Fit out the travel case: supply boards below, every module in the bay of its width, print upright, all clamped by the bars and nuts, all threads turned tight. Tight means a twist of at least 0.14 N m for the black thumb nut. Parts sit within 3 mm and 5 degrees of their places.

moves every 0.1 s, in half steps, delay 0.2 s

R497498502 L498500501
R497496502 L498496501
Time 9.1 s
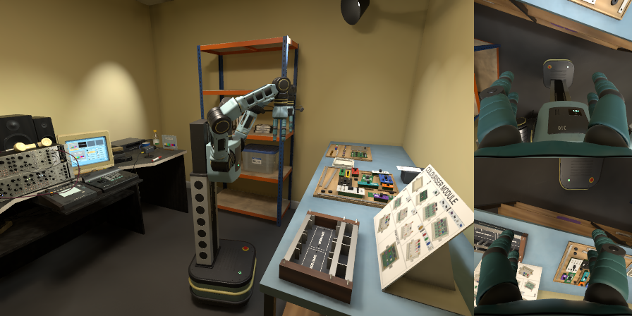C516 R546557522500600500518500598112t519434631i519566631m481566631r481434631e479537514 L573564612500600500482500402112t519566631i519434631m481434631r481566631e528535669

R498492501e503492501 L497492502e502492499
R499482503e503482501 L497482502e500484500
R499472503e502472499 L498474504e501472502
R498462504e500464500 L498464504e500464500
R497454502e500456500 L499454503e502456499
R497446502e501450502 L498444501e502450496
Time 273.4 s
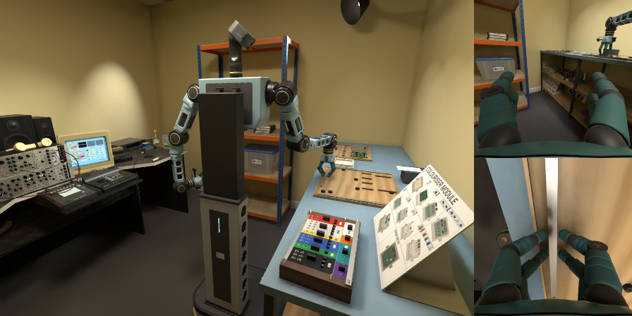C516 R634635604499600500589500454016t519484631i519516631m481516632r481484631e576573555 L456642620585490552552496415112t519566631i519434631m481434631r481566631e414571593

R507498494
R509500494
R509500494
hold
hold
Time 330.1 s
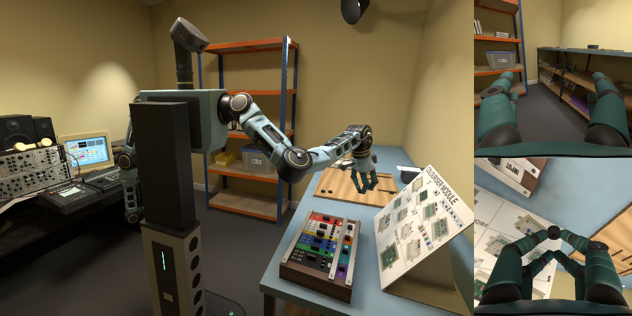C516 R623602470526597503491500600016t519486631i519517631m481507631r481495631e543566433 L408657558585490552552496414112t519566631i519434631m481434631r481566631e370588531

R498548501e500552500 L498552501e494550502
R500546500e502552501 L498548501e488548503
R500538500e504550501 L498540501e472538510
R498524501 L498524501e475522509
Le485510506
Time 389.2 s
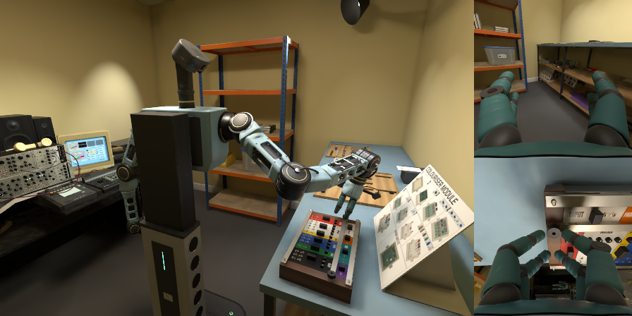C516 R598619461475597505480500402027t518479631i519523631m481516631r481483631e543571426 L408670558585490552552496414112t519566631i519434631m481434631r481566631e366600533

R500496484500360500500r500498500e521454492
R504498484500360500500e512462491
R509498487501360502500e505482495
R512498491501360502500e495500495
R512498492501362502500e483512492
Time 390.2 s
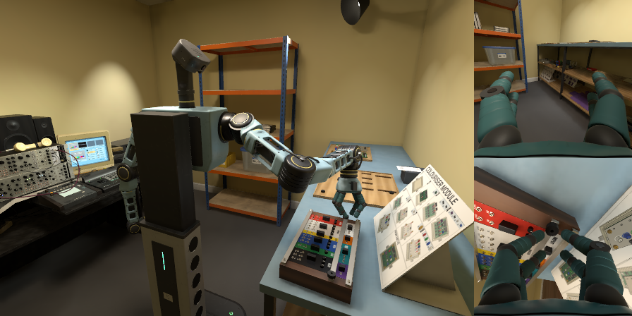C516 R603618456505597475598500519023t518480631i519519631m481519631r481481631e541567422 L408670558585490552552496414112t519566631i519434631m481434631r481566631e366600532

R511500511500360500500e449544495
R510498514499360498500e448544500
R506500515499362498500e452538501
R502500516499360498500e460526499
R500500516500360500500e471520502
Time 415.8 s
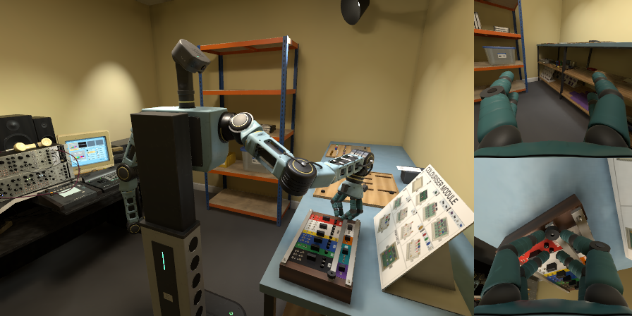C516 R598621458477596488549501413021t518481631i519519631m481516630r481485630e545570427 L408670559585490552552496414112t519566631i519434631m481434631r481566631e365600533

hold
hold
Rm500501500r500499500
Re494522510
Re489540520
Re488546526
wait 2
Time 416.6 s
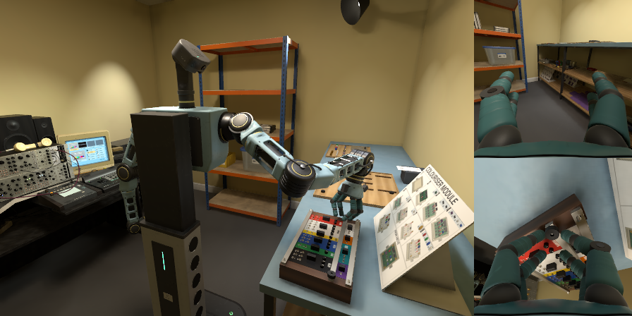C516 R598621458477596488549501413022t518481631i519519631m481519631r481481631e544575429 L408670558585490552552496414112t519566631i519434631m481434631r481566631e366600533

hold
hold
R504478507t500498500i500502500m500502500r500498500
R517462516e527468499
R548462545r500498500e563432512
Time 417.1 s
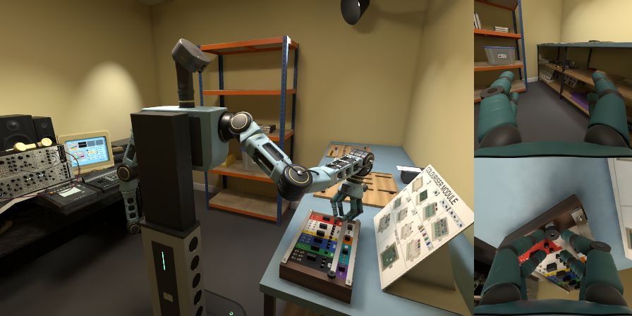C516 R599621458477596488549501413022t518481631i519519631m481519631r481481631e544576431 L408670558585490552552496414112t519566631i519434631m481434631r481566631e366600532

R573480571500498500500e590408533
R578496580500494500500e592416554
R565502571499490498500
R541502545
R518498522
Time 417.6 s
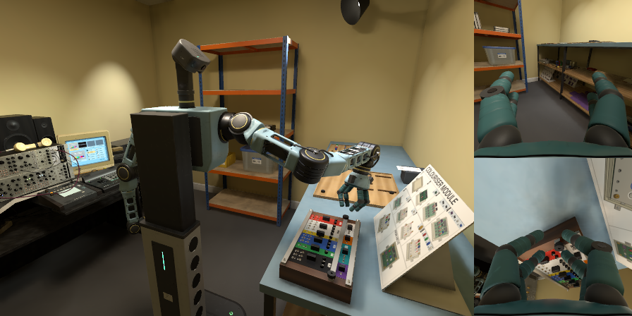C516 R611617470476596486551501414026t518479631i519521631m481521631r481479631e560561438 L408670559585491552552496414112t519566631i519434631m481434631r481566631e365600533

hold
hold
hold
hold
Re496510501
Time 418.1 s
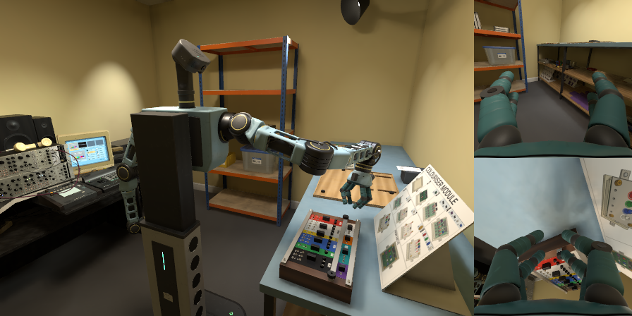C516 R614617473477596486553500415026t518479631i519521631m481521631r481479631e562559440 L408670558585490552552496414112t519566631i519434631m481434631r481566631e365600533

Re491530507
Re490548515
Re487558522
R498500501500498500500e487560527
Re488556530
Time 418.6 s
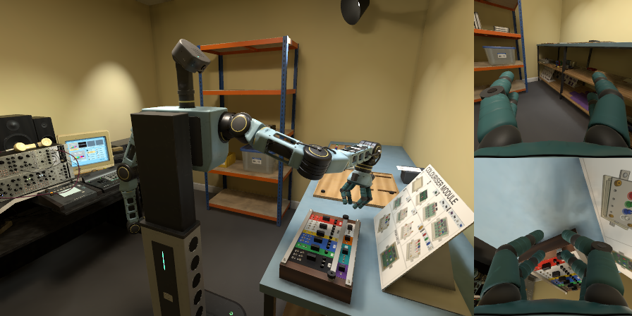C516 R614617473478596486553500415026t518479631i519521631m481521631r481479631e560565442 L408670559585490552552496414112t519566631i519434631m481434631r481566631e366600532

hold
hold
hold
hold
R503494524
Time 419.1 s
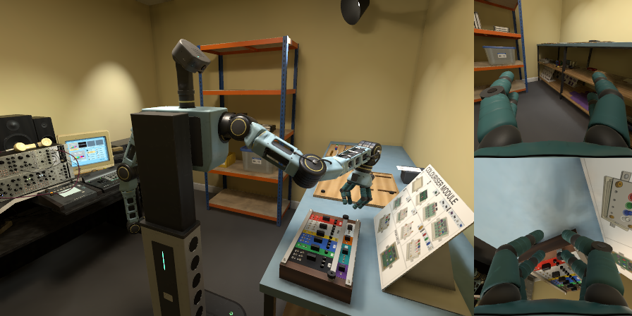C516 R614617473478596486554500416026t518479631i519521631m481521631r481479631e559572446 L408670559585490552552496414112t519566631i519434631m481434631r481566631e366600533

R506490552e524474520
R514496596500498500500e544446538
R516508624500490500500e552436560
R514516635502462499500e546458585
R512518634504428499500
R506516627504396499500
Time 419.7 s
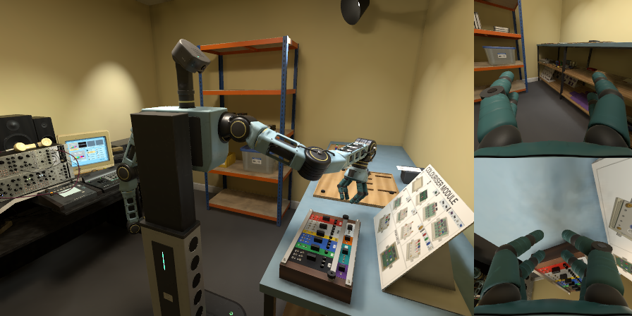C516 R617618492478596483560500420026t518479631i519521631m481521631r481479631e567564456 L408670559585490552552496414112t519566631i519434631m481434631r481566631e366600532

R499514618504378499500
R495512609501370498500
R495512601501370498500
R493510595502370499500
R493510593502370499500
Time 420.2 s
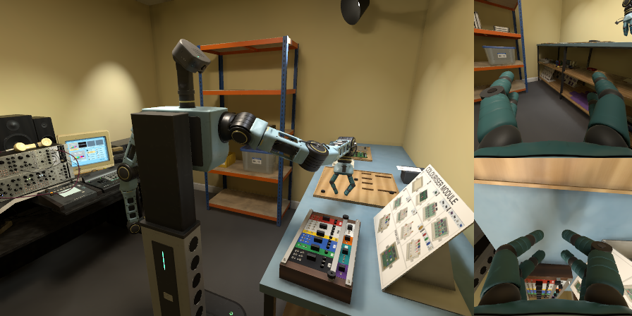C516 R618622517497596473600500492026t518479631i519521631m481521631r481479631e568567474 L408671559585491552552496414112t519566631i519434631m481434631r481566631e366600533

R490510592502370499500
R488510591502370499500
R487510589502374499500
R485510583500380500500
R486508570500400500500
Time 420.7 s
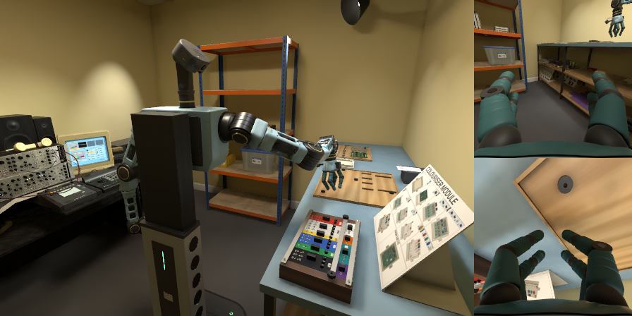C516 R617624535518596481571500570026t518479631i519521631m481521631r481479631e568568480 L408671559585490552552496414112t519566631i519434631m481434631r481566631e366600532

R490504553502424499500
R492502531502456501500
hold
hold
hold
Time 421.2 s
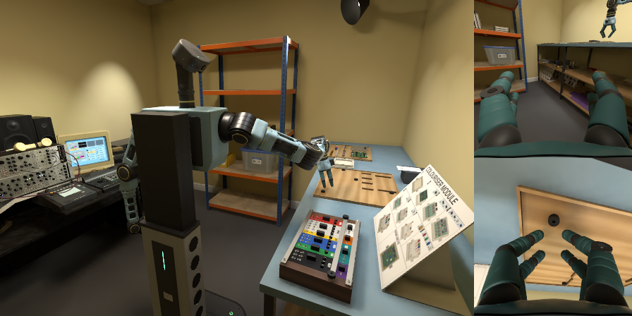C516 R615626548526596495519500598026t518479631i519521631m481521631r481479631e567569482 L408671559585490552552496414112t519566631i519434631m481434631r481566631e366600532

hold
hold
hold
R499496496
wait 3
R499512496
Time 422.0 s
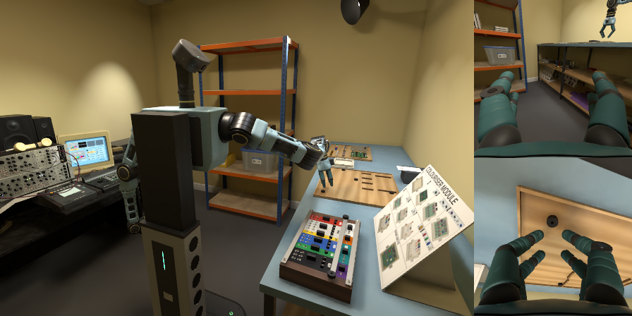C516 R615625547525597495518500598026t518479631i519521631m481521631r481479631e567569481 L408670559585490552552496414112t519566631i519434631m481434631r481566631e366600532

R499524496
R499534496
R499534498
R499532498
R499528498
hold
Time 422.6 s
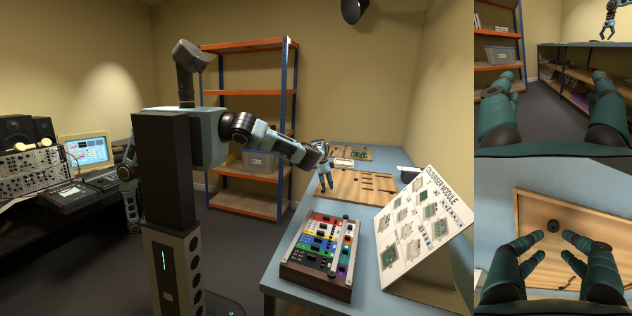C516 R615631547525597495518500598026t518479631i519521631m481521631r481479631e566571482 L408671559585491552552496414112t519566631i519434631m481434631r481566631e366600532

R498508499
hold
R498500499
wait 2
Ri500500501e496508499
Re487522504
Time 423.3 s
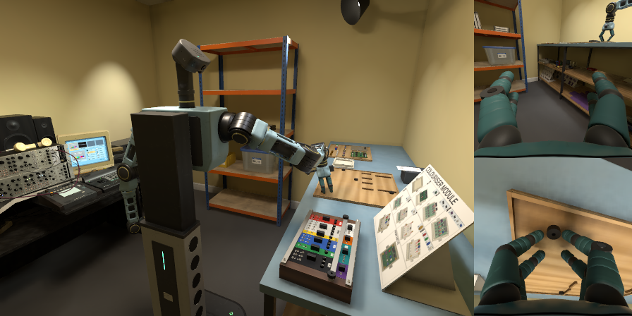C516 R615634547525597495518500598026t518479631i519521631m481521631r481479631e566572482 L408671559585490552552496414112t519566631i519434631m481434631r481566631e366600532

Re479534508
Re474540511
Ri500501500e471542514
Re473536514
hold
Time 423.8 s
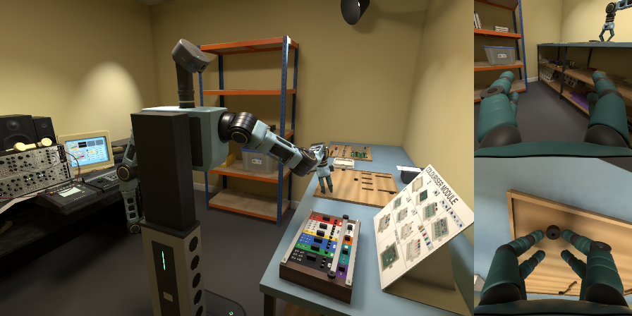C516 R615634547525597496518500598025t518479631i519520631m481521631r481479631e562578484 L408671559585491552552496414112t519566631i519434631m481434631r481566631e365600533

hold
Ri500501500
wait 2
Rt500505500i500496500m500495500r500505500
hold
Ri500495500
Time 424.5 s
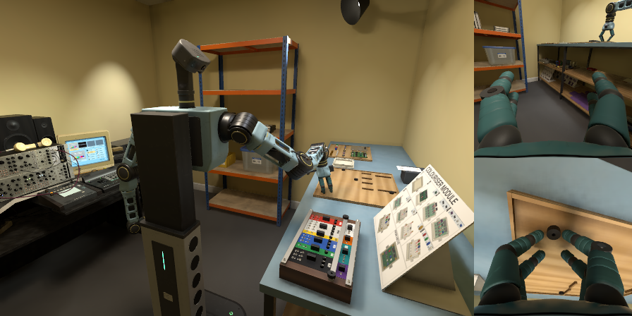C516 R615634547525597495518500598025t518479631i519521631m481521631r481479631e560580485 L408671559585490552552496414112t519566631i519434631m481434631r481566631e365600533

Rt500505500i500495500m500495500r500505500
Rt500505500i500495500m500495500r500505500
Rt500505500i500494500m500495500r500505500
Rt500499500i500499499m500495500r500505500
Rm500495500r500505500
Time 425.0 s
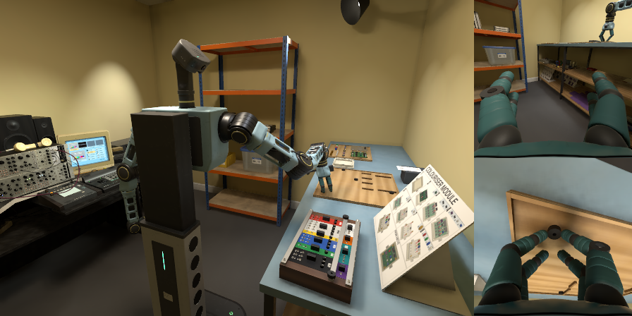C516 R615634547525597496518500598017t518486631i519520632m481513631r481487631e560580485 L408671559585490552552496414112t519566631i519434631m481434631r481566631e365600533

Rm500495500r500505500
Rm500495500r500505500
Rt500501500i500499500m500497500r500503500
Rt500504499i500494499m500496498r500504498
Rt500506498i500490497m500493496r500507496
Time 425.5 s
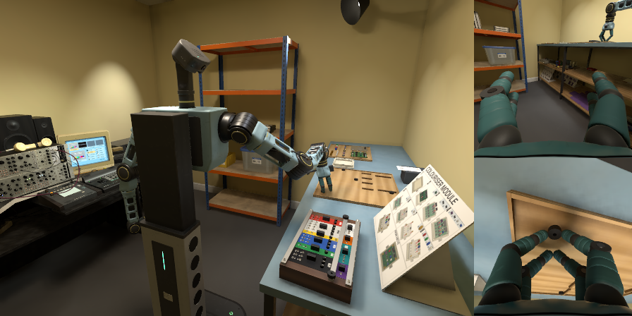C516 R615634547525597495518500598019t518485631i519520631m481507631r481493631e560580485 L408671559585490552552496414112t519566631i519434631m481434631r481566631e365600533

hold
Rm500493497r500507497
R501496496
R501492496
R501486496m500494498r500506498
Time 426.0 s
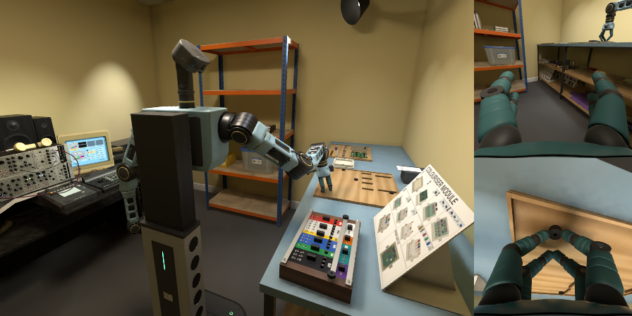C516 R615634547525597495518500598016t518487631i519519631m481506630r481494630e560580485 L408671559585490552552496414112t519566631i519434631m481434631r481566631e365600533

R498478492t500502500i500494499m500497499r500503499
R493466481
R488456458t500503499
R480452418
R473456385m500496498r500504498
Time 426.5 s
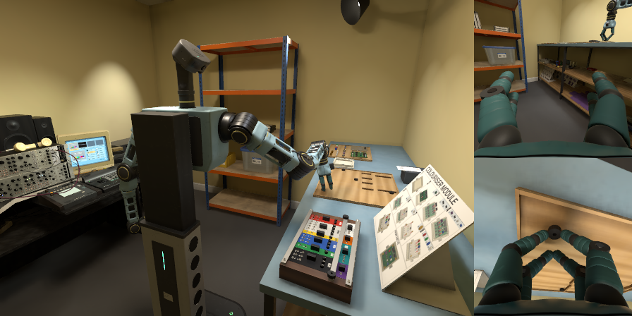C516 R614629544526597495518500598016t518486631i519519631m481506631r481493631e561580481 L408671559585490552552496414112t519566631i519434631m481434631r481566631e365600533

R468462360t500504499i500493498m500495498r500505498
R463466350498498501500t500505498m500494497r500506497e483470347
R461470349499494502500i500491497m500493497r500507497e462478353
R460472347499492502500t500506498e437498368
R461474345498490501500
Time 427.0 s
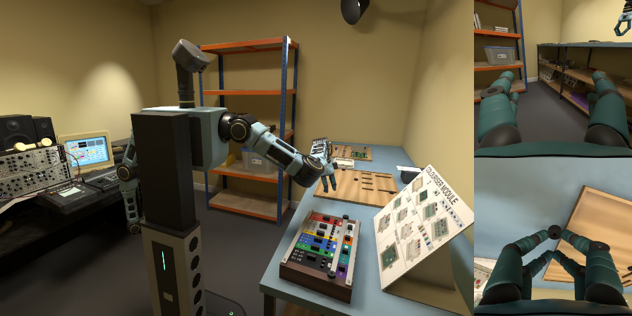C516 R607621514526596497516498599015t518487631i519519631m481506631r481494631e559576451 L408670559585490552552496414112t519566631i519434631m481434631r481566631e366600532

R463476342496490501500
R464478340496488499500
R462482340496486499500
R463484342496484499500
R463484342496482501500
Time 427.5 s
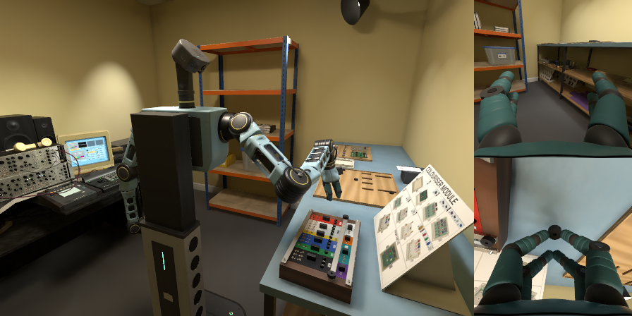C516 R600616484526596500507498600015t518487631i519519631m481506631r481494631e537579428 L408670559585490552552496414112t519566631i519434631m481434631r481566631e365600533

R463486344496480501500e376502457
R463486344496478501500e377510476
R461490345496476499500e386516494
R461492345496474499500e401512500
R459494345498472501500e416510504
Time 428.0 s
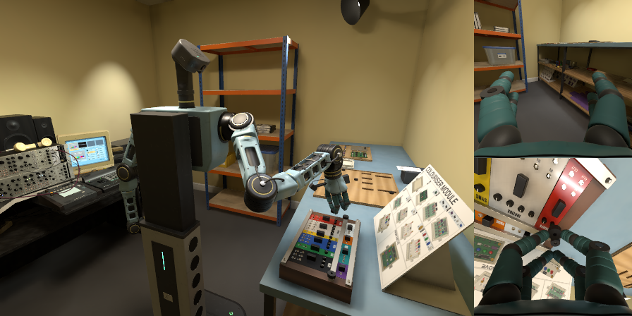C516 R592613452526596503492499600015t518487631i519519631m481506631r481494631e511580419 L408670558585490552552496414112t519566631i519434631m481434631r481566631e366600532

R459496345498470501500e432496500
R459496345498468501500e449500504
R459498345498466501500e464490497
R460500347498464501500e476480490
R460500347498462501500e492480488
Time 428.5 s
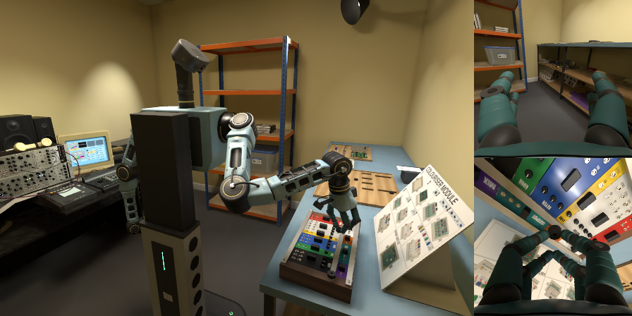C516 R584612419525596509469499595015t518487631i519519631m481506631r481494631e497580419 L408670558585490552552496414112t519566631i519434631m481434631r481566631e365600533

R462500353498462499500e505480486
R463500365498466499500e512476482
R470500392498472499500
R476500421496478501500
R488500456
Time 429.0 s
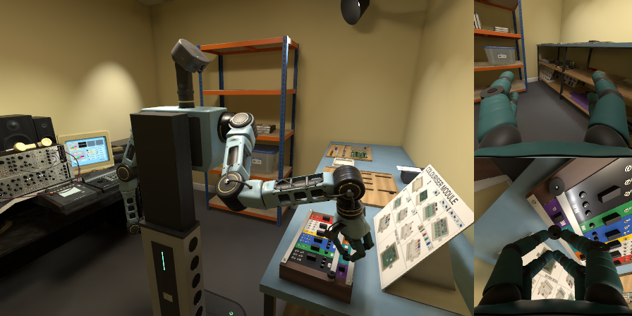C516 R576612390522596515446499584015t518487631i519519631m481506631r481494631e498575416 L408670558585490552552496414112t519566631i519434631m481434631r481566631e366600533

hold
Rt500504499i500493498m500495498r500505498
Rt500503499i500494498m500496498r500504498
R499500502
hold
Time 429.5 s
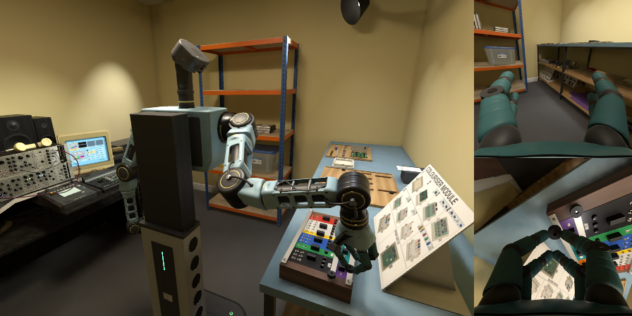C516 R574612384521597515441500581016t518487631i519519631m481506631r481494631e499573414 L408670558585490552552496414112t519566631i519434631m481434631r481566631e366600533

hold
hold
R502500506
hold
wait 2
R501502502
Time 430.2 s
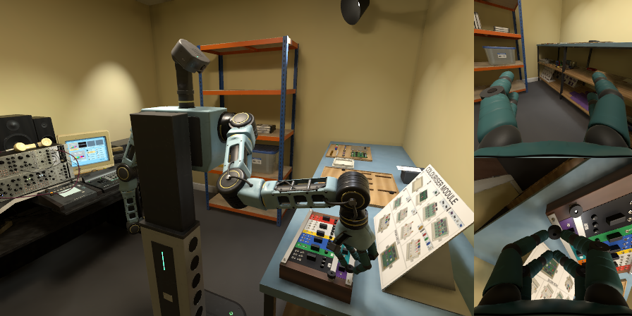C516 R574612384521597515441500581016t518487631i519519631m481506630r481494630e498573415 L408670558585490552552496414112t519566631i519434631m481434631r481566631e365600533

R502516501
R502530501
R504538501
R502536501500500500500
R501526502
R501518502
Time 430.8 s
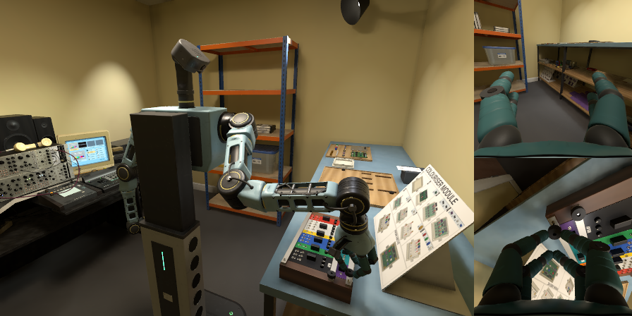C516 R575617384521597515441500581016t518487631i519519631m481506630r481494630e499575415 L408670558585490552552496414112t519566631i519434631m481434631r481566631e365600533

R501510502
R501510502
hold
hold
hold
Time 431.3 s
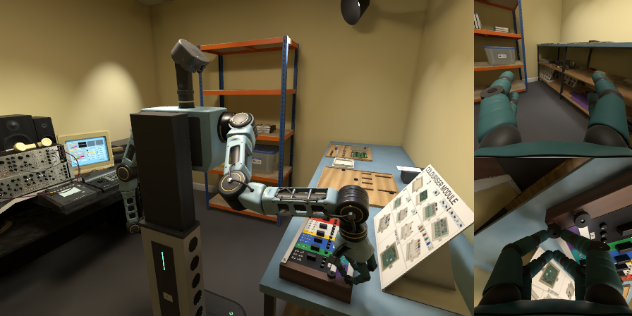C516 R575621384521597515441500581015t518487631i519518631m481506630r481494630e499576416 L408670558585490552552496414112t519566631i519434631m481434631r481566631e366600533

R502502499500516500500
R503502497500536500500t500505498m500495498r500505498
R502502493500574500500i500493498m500494497r500506497
R503502489500608500500t500506498i500492498m500493497r500507497e486534525
R500500485500632500500e488540530
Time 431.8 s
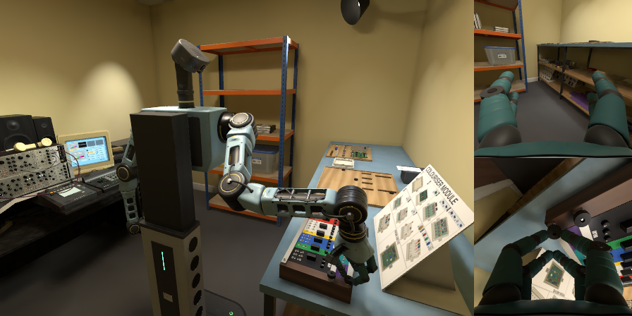C516 R575621383524597509464500593015t518487631i519518631m481506630r481494630e498577417 L408670558585490552552496414112t519566631i519434631m481434631r481566631e366600533

R498500484500642500500e496542532
R494500485500646500500e506538529
R490502486500646500500e516536529
R487502489500646500500e526534528
R486500494498646501500e538532527
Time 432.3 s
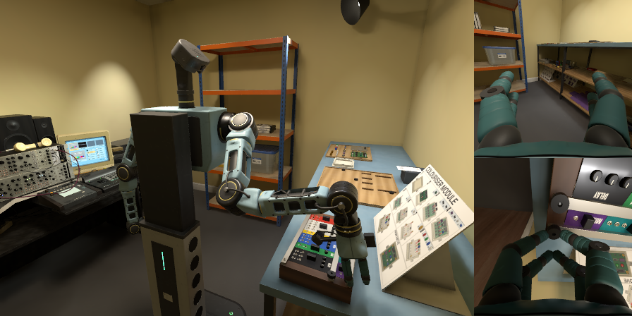C516 R574621379520597485561499579015t518486631i519517631m481506630r481494630e498585423 L407670558585490552552496414112t519566631i519434631m481434631r481566631e366600533

R482500497498646501500e549528526
R484500500498646501500e559524525
R483500505498648501500
R484500509499646502500
R485500512499642502500
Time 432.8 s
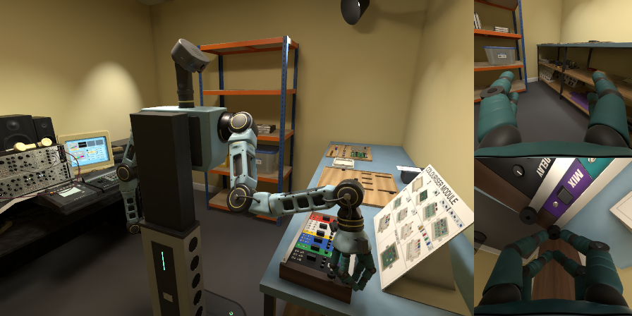C516 R569621377497597475599500485015t518486631i519518631m481506630r481494630e508591428 L408670558585490552552496414112t519566631i519434631m481434631r481566631e366600532

R490500515499638502500e533476478
R493500519499638502500e500442440
R493500519499640502500e485422423
R495500520500644500500e493426438
R500500521500646500500e501442458
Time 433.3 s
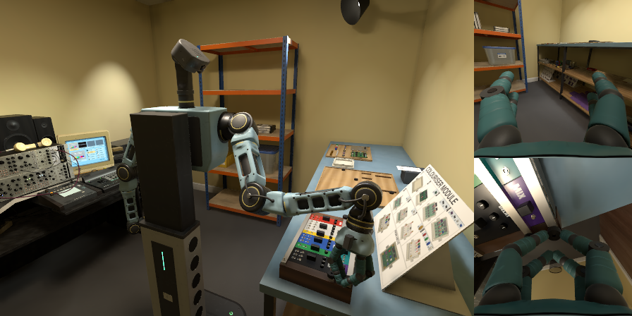C516 R567621380477597488548500412015t518487631i519518631m481506630r481494630e514584423 L407670558585490552552496414112t519566631i519434631m481434631r481566631e365600533

R506500521500646500500e508462475
R508498521500644500500e507480488
R511498518500644500500e506496498
R514500515500644500500i499491497e504510507
R518500512500644500500e502522516
